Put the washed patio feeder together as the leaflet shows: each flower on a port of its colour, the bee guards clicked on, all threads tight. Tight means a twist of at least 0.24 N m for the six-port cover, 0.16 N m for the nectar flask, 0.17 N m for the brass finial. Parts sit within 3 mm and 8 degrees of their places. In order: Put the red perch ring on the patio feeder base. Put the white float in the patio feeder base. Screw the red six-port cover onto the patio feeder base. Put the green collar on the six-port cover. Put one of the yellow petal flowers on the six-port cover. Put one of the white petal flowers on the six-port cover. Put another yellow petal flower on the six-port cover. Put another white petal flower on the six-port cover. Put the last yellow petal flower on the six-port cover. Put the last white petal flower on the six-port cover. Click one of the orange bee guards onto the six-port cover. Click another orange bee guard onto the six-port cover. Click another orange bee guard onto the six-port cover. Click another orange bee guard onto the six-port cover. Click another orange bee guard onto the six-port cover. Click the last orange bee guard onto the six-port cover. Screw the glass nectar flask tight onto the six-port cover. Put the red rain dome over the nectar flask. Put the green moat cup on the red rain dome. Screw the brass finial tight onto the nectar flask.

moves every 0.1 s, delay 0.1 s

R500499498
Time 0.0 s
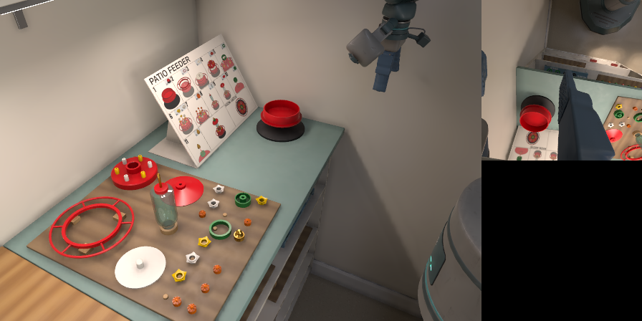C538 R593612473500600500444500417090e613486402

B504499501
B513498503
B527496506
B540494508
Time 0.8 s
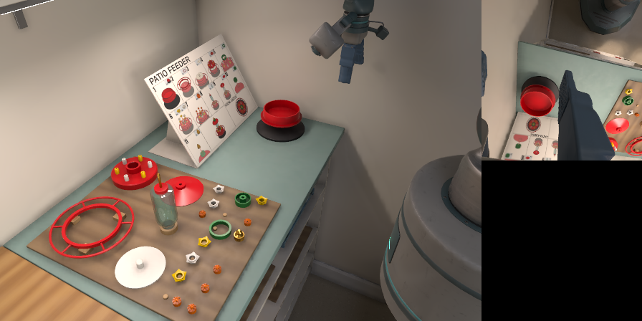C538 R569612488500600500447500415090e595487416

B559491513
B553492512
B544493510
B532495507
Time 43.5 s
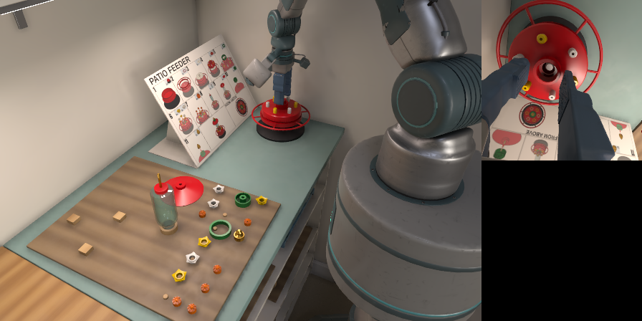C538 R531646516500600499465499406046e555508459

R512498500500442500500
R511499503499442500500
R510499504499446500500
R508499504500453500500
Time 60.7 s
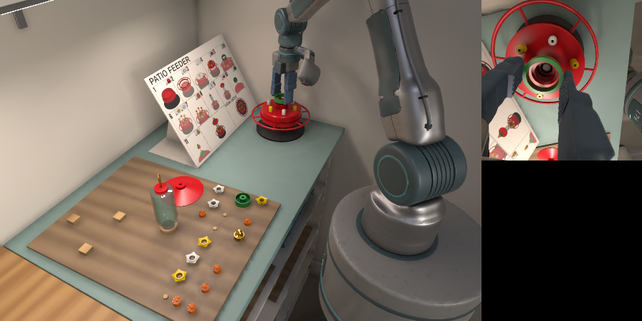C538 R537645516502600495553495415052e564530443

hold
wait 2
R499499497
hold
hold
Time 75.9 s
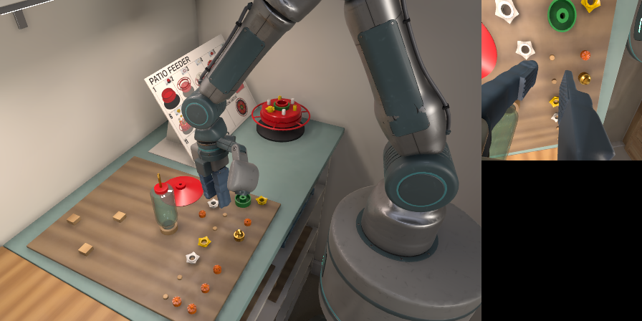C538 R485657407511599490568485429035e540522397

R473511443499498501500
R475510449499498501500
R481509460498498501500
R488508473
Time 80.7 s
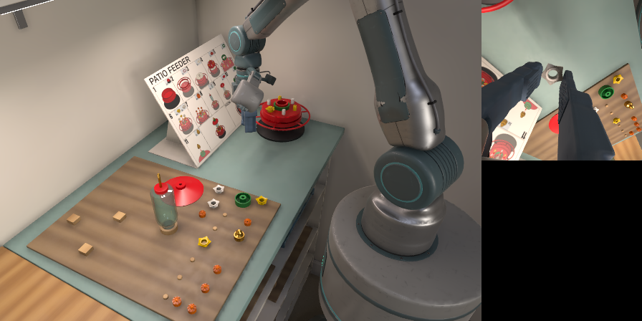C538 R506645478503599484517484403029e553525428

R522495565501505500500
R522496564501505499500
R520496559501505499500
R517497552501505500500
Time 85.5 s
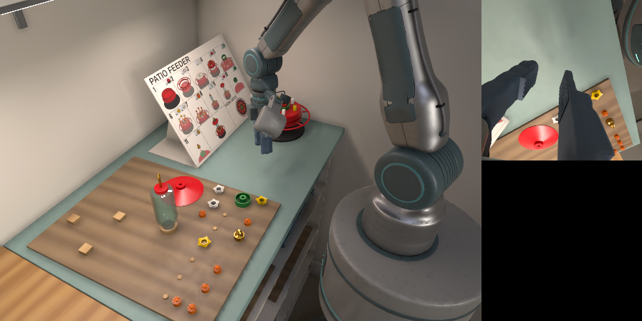C538 R516655456505599487527486405035e556520418

R497515440499497501500
R498513445499498501500
R498512457499498500500
R499511472
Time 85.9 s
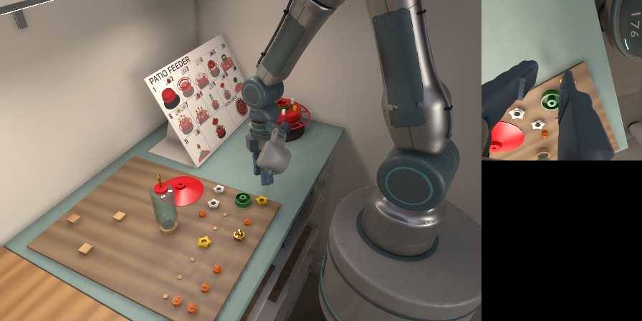C538 R515661431505599487532486406035e554518409

R499508486499499501500
R500503494
hold
hold
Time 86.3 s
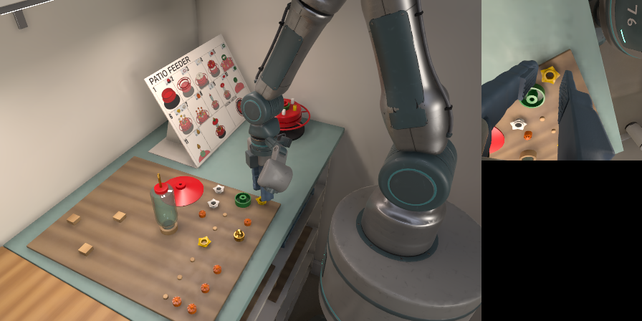C538 R514665423505599487534486407035e551518407

hold
hold
R501499500
R501499501
hold
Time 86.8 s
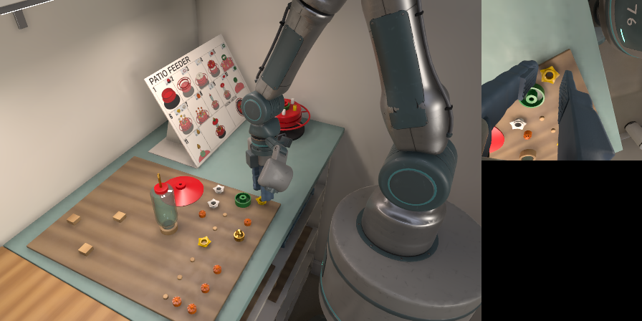C538 R514665423505599486534485407035e552518407

hold
hold
R501506499500501500500
R501513498
R501515499500501500500
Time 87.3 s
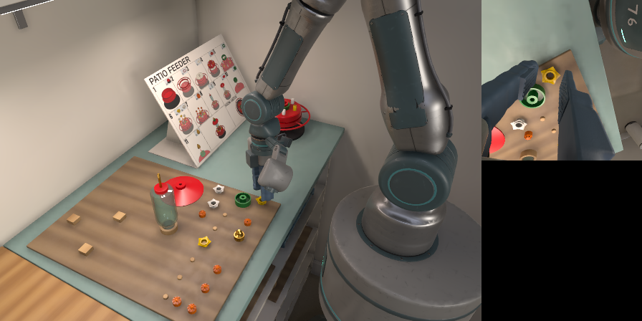C538 R514666423505599486533485407035e551519408

R501512500
R501506500
R501502499500500500500
hold
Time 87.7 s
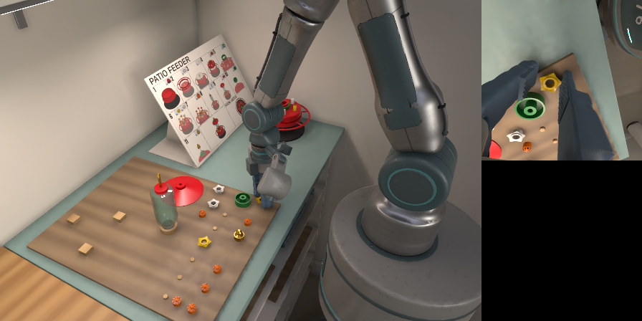C538 R514671423505599486532485406035e546521410

hold
R500500499500500500492
hold
hold
hold
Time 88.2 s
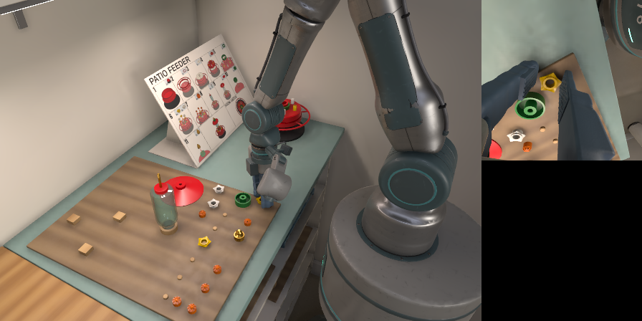C538 R514671423504599487532486406029e546521410

R501495501
R502487504499501500500
R506481515499506500500
R512481533500512500500
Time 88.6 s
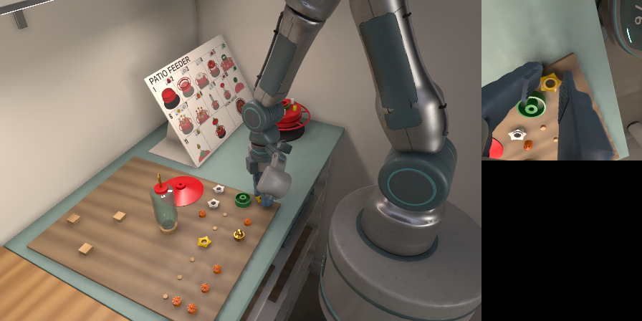C538 R514669424505599486532485406029e548520410

R516483548500517500500
R518483556500520499500
R520482559501521499500
R520482560501521499500
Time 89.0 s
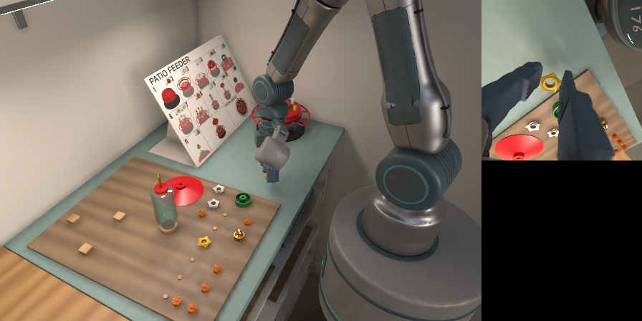C538 R520662442501599484510484402029e557519415

R520482560501522499500
R520482560501522499500
R520481560501522499500
R520481560501521499500
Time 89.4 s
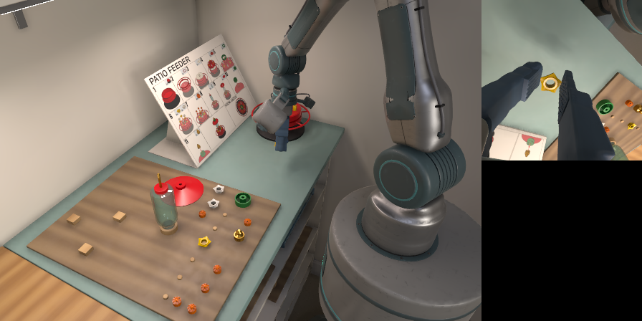C538 R528654467497599484479484404029e563520423

R519482561501521499500
R519482561501522499500
R518483557501521499500
R517485551502518500500
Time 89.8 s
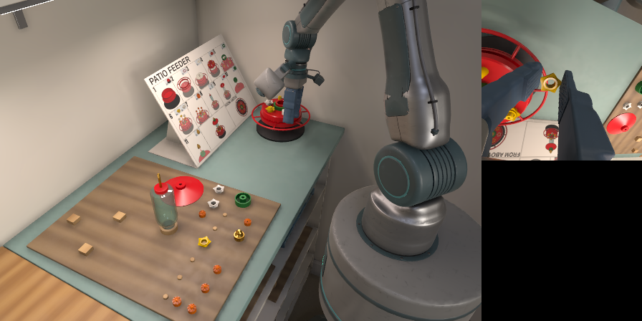C538 R536647493493599486450484415029e568523433

R513491539502514500500
R509500524501509500500
R504505511501505499500
R501504503
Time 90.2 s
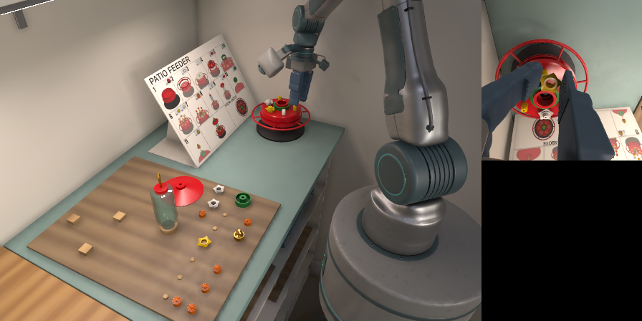C538 R542644511490599488433484427029e570528441

R500499500501500500500
hold
hold
R500502500
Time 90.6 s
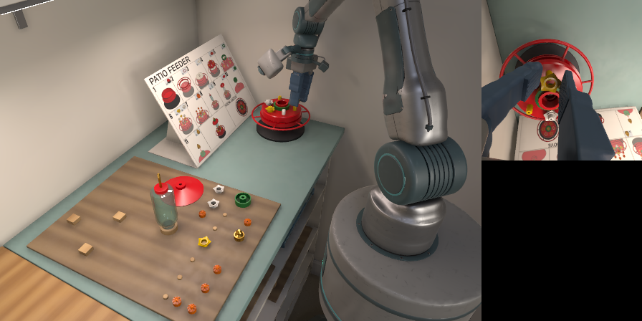C538 R542645512490599489432485428029e570528442

R500505500500500499500
R500506500
R500505499
R500505498
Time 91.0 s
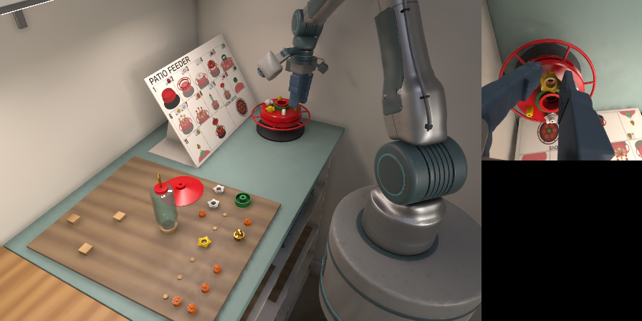C538 R542646512491599489432486428029e569529443

R500505498
R500507499
R501507499
R501505499
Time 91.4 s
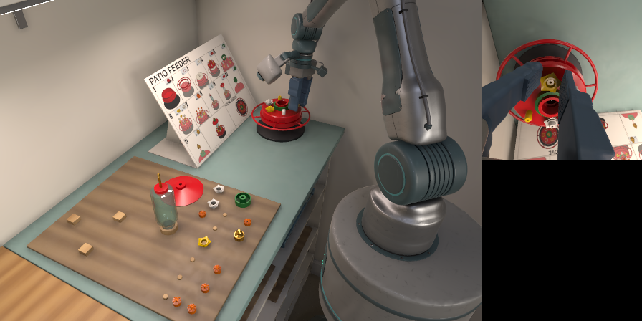C538 R542649512491599489432486428029e569530444

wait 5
R500498498
hold
hold
hold
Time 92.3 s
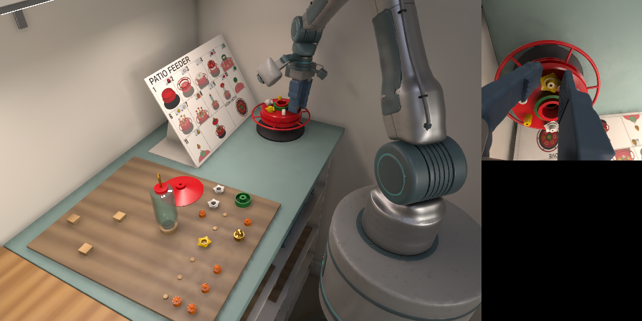C538 R542651512491599489432486428029e569531445

R501499498499500500506
hold
hold
hold
R500494499
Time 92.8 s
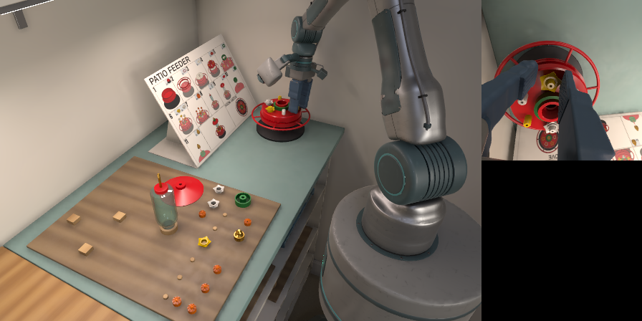C538 R542651512491599488432485428035e569531445

R500487499
R496481494501503500500
R489479486501509500500
R477483473501517500500
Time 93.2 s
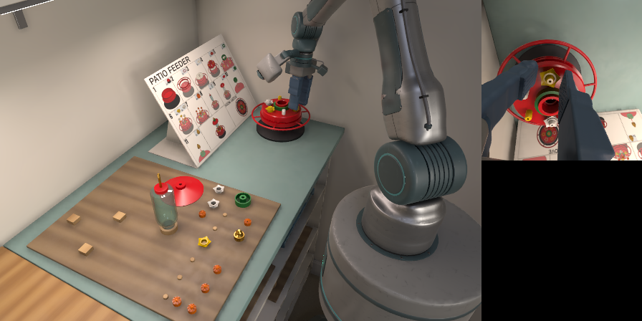C538 R542647511491599488431485429035e569529443

R466491461500523501500
R460499453500523501500
R459505450500518500500
R460510449500513500500
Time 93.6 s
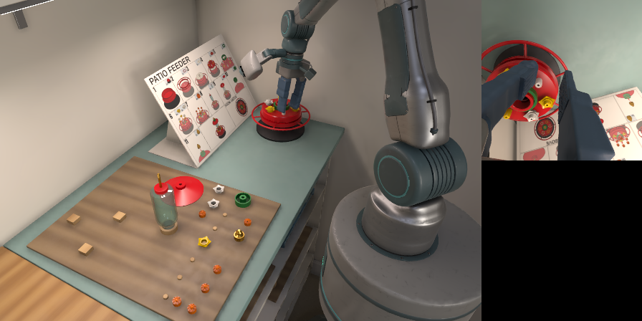C538 R529643497488599492414485452035e567523431

R460513450500510501500
R461514450500508501500
R461515450500507501500
R461516450500506501500
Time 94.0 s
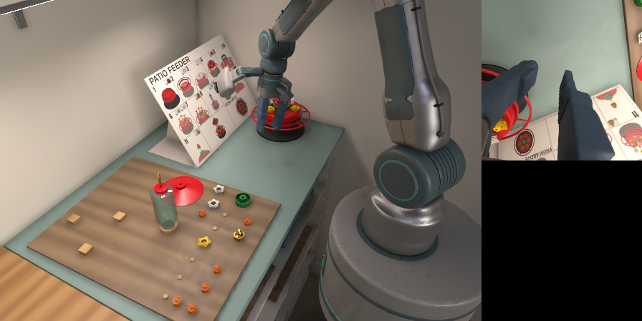C538 R512649476487599495407486467035e561520422

R460517450500505501500
R460517450500505501500
R461516450500506501500
R463515453500505501500
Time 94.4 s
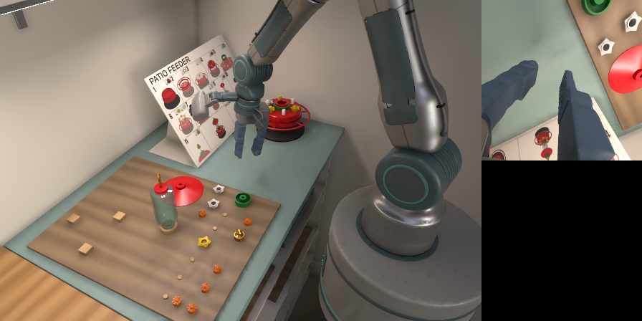C538 R498655458486599496405486474035e552521416

R466514458500504501500
R473513467499504501500
R483511479
R491508489
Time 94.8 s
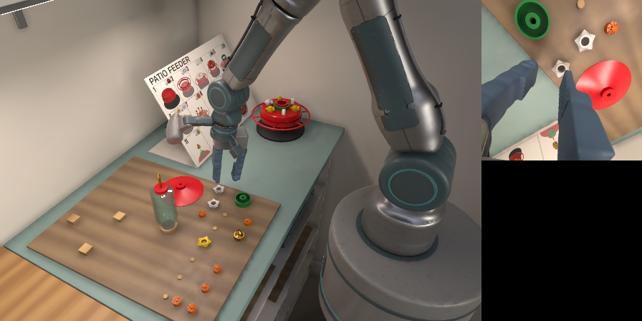C538 R481663438486599498403486482035e542523410

R497503496500500500500
hold
hold
hold
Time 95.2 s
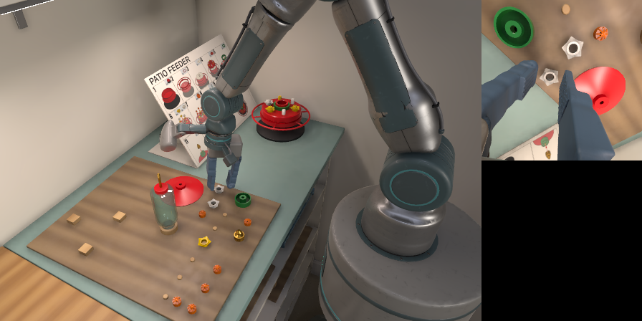C538 R479665435486599498402486483035e539525410

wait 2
R501499500
R501499501
hold
R501499500
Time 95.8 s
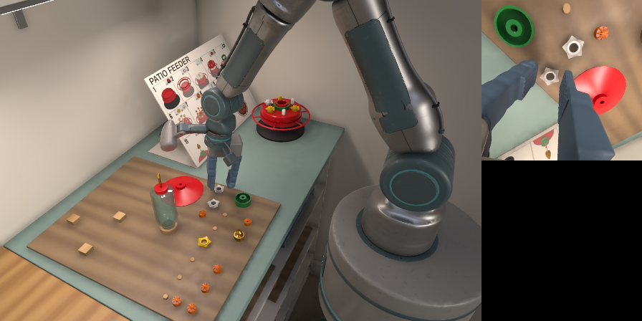C538 R479665436486599497403486483035e539525410

hold
R501500499
R500506500500501501500
R499513500500502501500
R499515500
R501512499
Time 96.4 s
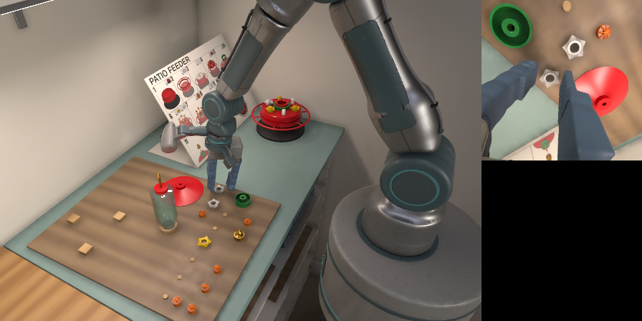C538 R479668436485599498402485484035e537526411

R501506499500500500500
hold
R501500500
hold
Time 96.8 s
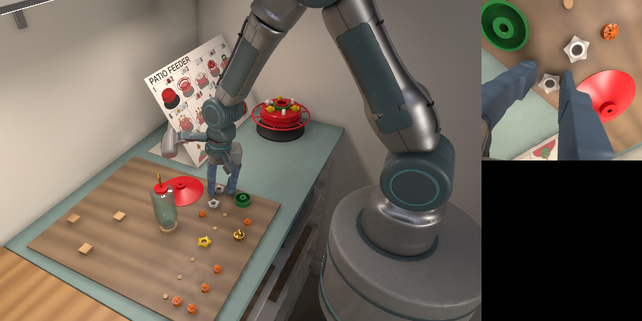C538 R479671436485599498402485485035e535528412

R501500500500500500492
hold
hold
hold
R501498500
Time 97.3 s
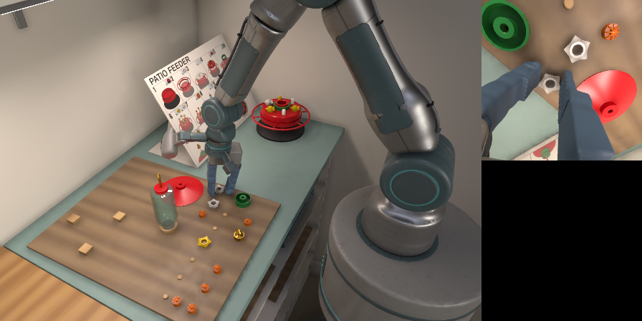C538 R479671436486599498402486485029e535528412

R502491501
R505483505
R515481519500502501500
R525483533500503500500
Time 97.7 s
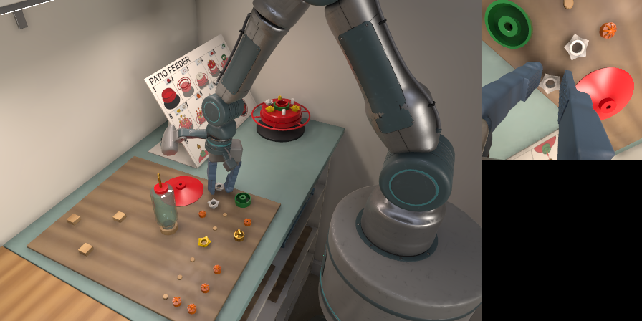C538 R479668437486599498402485485029e537526412

R532484543500504500500
R535482548500504500500
R537482550500504500500
R536482550500504499500
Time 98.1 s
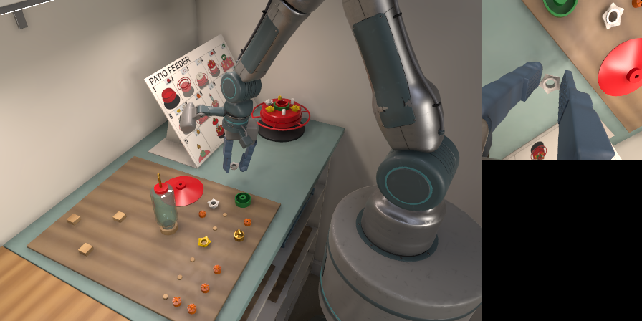C538 R491661453485599498402485490029e547523417

R536482549500504499500
R536482549501504499500
R537482550501504499500
R536482550501504499500
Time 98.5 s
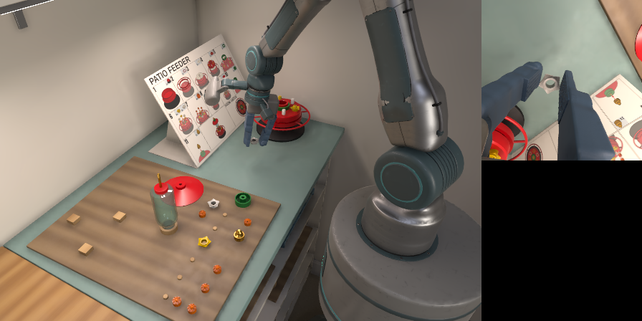C538 R506654474485599498401485495029e557522423

R536482550500505499500
R536482548500505499500
R533484544501504499500
R527487538501503499500
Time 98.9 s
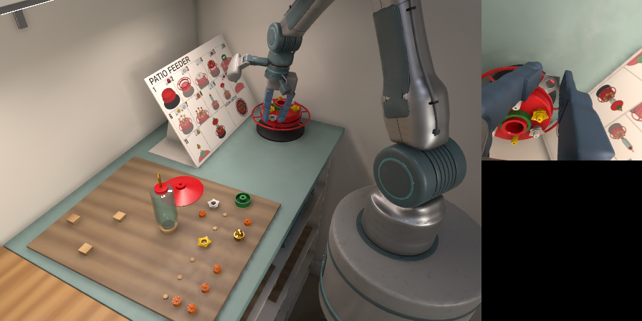C538 R521647496485599499401485502029e564523430

R519494526
R511500515501501500500
R505502505501501500500
R502500501
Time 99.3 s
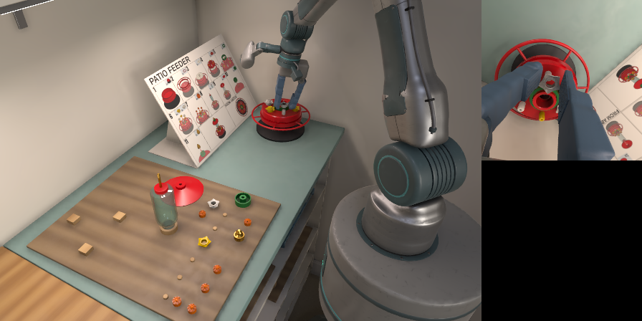C538 R530644508485599499401485505029e567525435

hold
hold
hold
hold
R500498497
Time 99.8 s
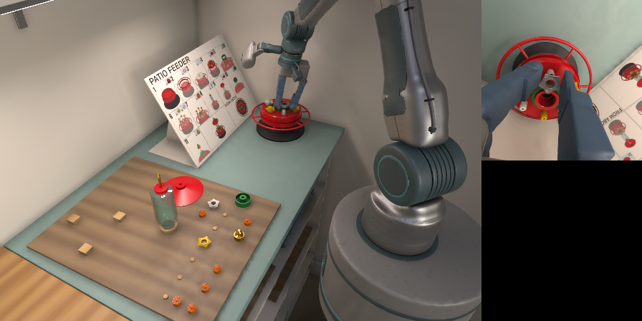C538 R530645509485599500401485505029e567525436

hold
hold
hold
R499502498
R499506498499500499500
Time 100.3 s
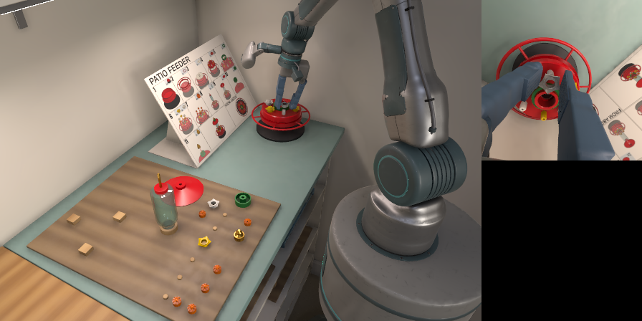C538 R530645508485599500401485505029e567525435

R499507498
R500505499
R501504499
R501505499
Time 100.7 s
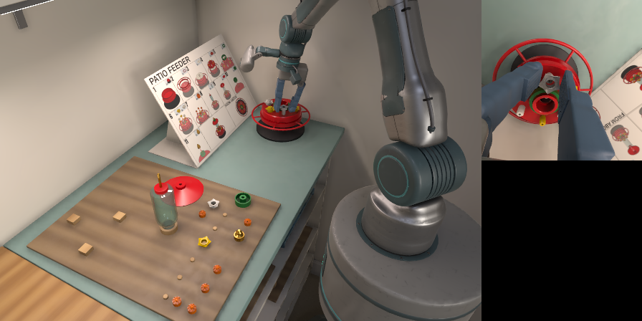C538 R530648508486599499401486506029e566526437

R500507499
R500508498
R500505498
hold
